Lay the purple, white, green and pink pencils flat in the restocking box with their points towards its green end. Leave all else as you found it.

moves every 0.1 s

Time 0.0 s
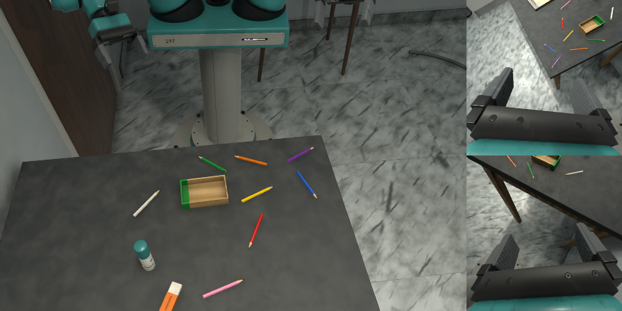C553 R431658446543560432428477435094 L560624435483557420415533541094

hold
L497500495500501500500
L492500488500503501500
L487502478500504502500
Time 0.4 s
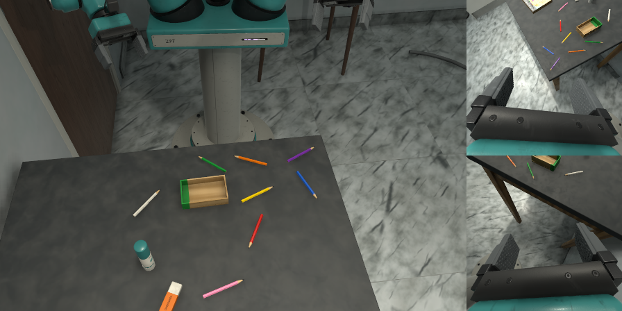C553 R431658446543560432428477435094 L559624432481557420415532543094

L482503469499505502500
L478505462500507501500
L475507458501507501500
L474509455501506501500
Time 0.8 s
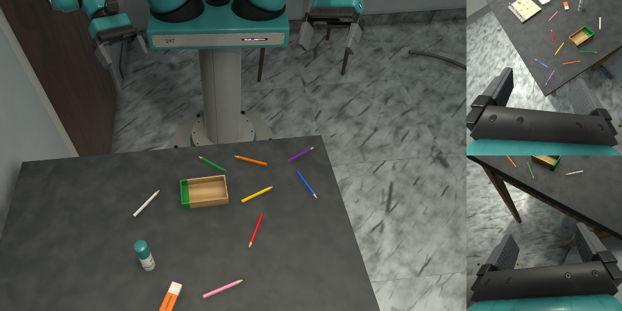C553 R431658446543560432428477435094 L548627414471557423420530552094

L475511457502505501500
L475513457502505500500
L475514455502504500500
L476516456502502501500
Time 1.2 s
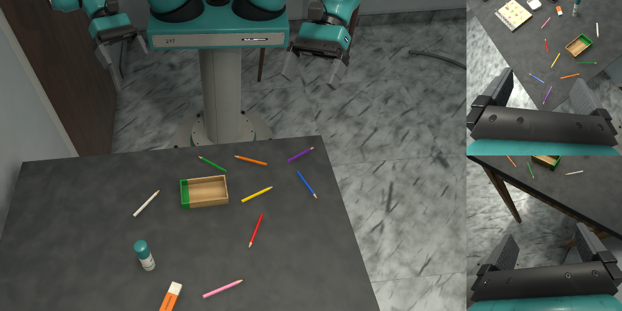C553 R431658446543560432428477435094 L537633395465559427423527558094

L475517457502502501500
L476518457503501502500
L476519458503500502500
L476521458502500503500
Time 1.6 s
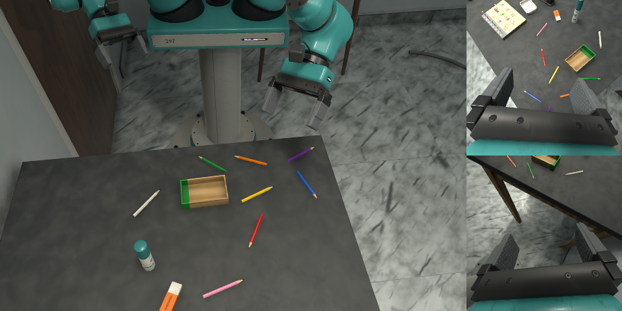C553 R431658446543560432428477435094 L527641376462561431424522561094

L476521459502500503500
L477521459503500504500
L476523458503500504500
L479523459502499504500
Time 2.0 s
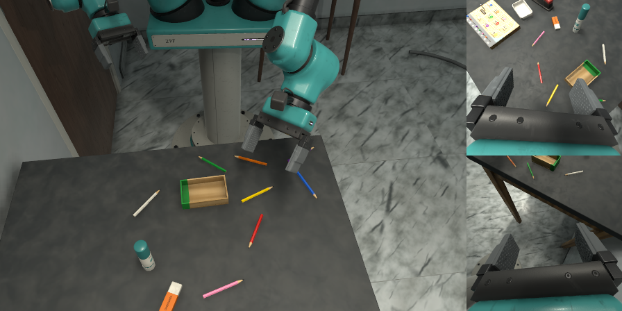C553 R431658446543560432428477435094 L516651358459562433423515562094

L477524459502499505500
L478524460502499506500
L478525460502499506500
L478525460501499506500
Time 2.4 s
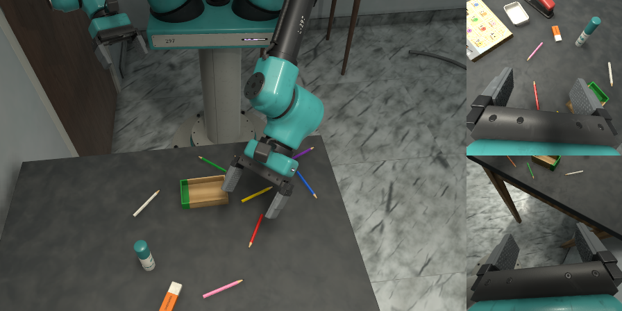C553 R431658446543560432428477435094 L506661340454561435421506561094

L477525460500499507500
L479524461498498506500
L482522465497498505500
L485518472497498505500
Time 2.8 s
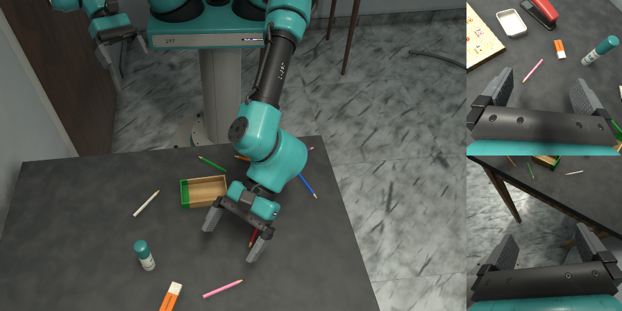C553 R431658446543560432428477435094 L498670325451556433420501560094

L490514479
L495508487498499502500
hold
L500500499
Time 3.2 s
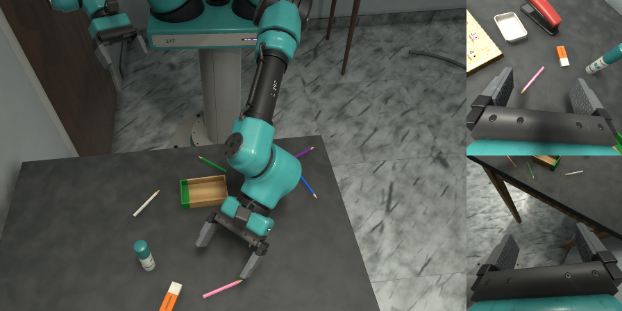C553 R431658446543560432428477435094 L495674319450553431419500559094

hold
hold
L496504497
L490511492
L487520492
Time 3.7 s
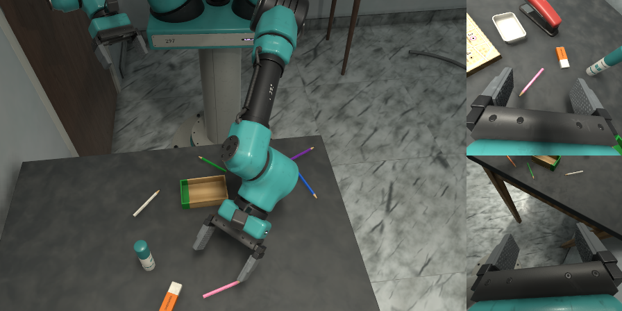C553 R431658446543560432428477435094 L493677318450553431419500559094

L491523495500501500500
L496522497
L499517498
L499510500
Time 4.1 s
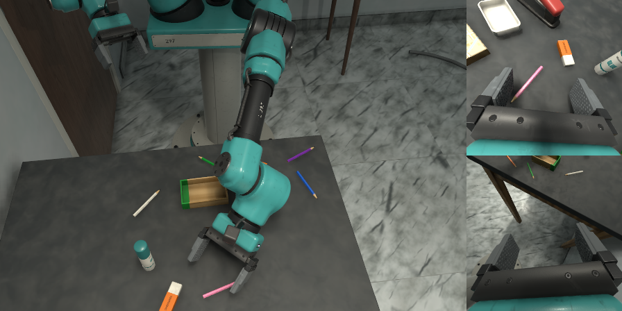C553 R431658446543560432428477435094 L491685316450553432420500560094

L500507500
hold
L500502500
hold
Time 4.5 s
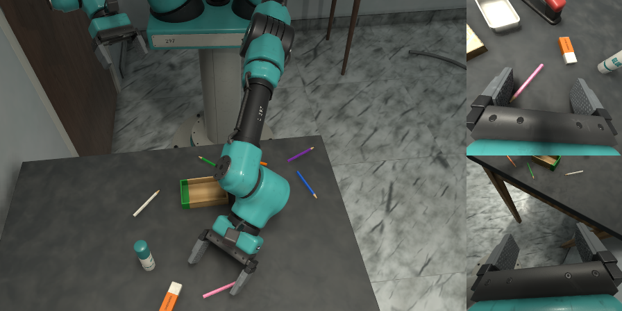C553 R431658446543560432428477435094 L491687316450553432420500560094

hold
L500499500500500500460
L500500500500500500460
L500500500500500500460
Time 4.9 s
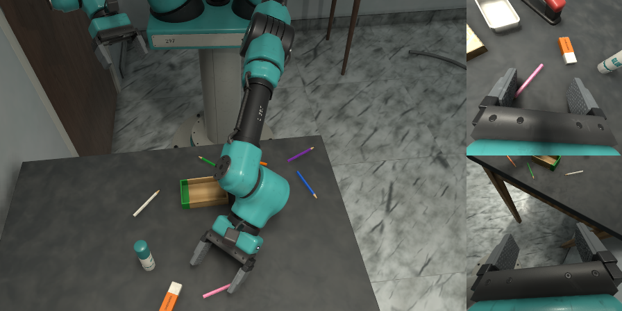C553 R431658446543560432428477435094 L491687316450553432420500559083

L500500500500500500460
L500500500500500500460
L500500500500500500463
hold
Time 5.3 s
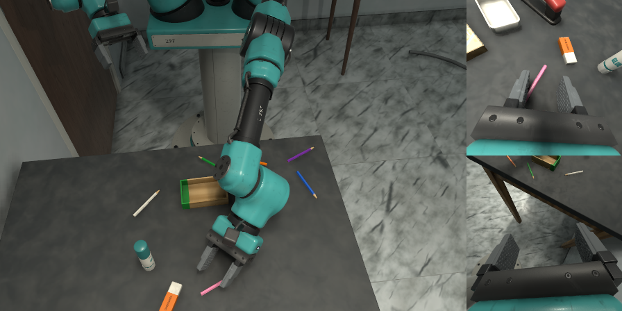C553 R431658446543560432428477435094 L491687316450553432420500559042

hold
hold
hold
hold
hold
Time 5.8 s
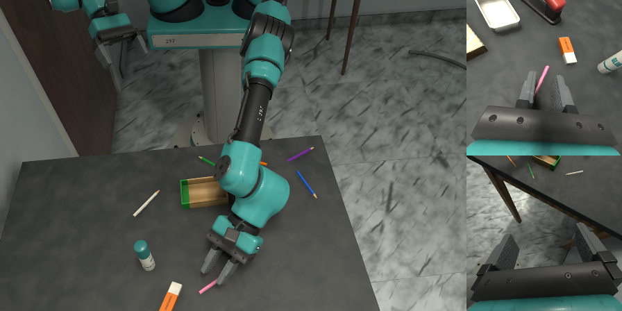C553 R431658446543560432428477435094 L491687316450553432420500559028

L503501502500501500500
L505501505500502500500
L504500507500504500500
L501500508500505500500
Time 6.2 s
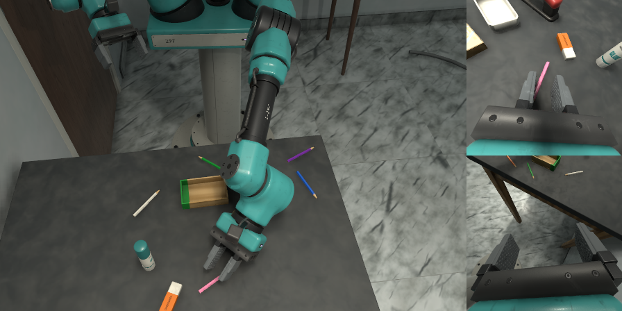C553 R431658446543560432428477435094 L492687318447553434422500563028

L500500507500505500500
L498500506500504500500
hold
hold
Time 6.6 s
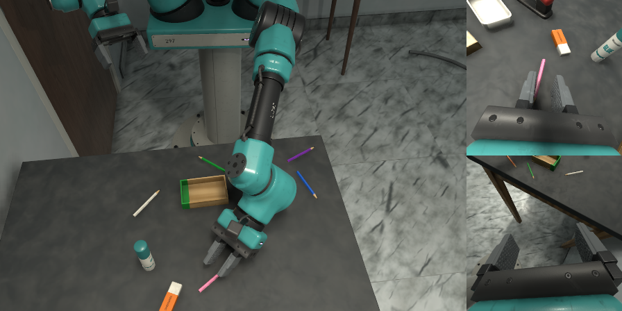C553 R431658446543560432428477435094 L491687320444553436425500566028

hold
L500500500500500500472
hold
hold
hold
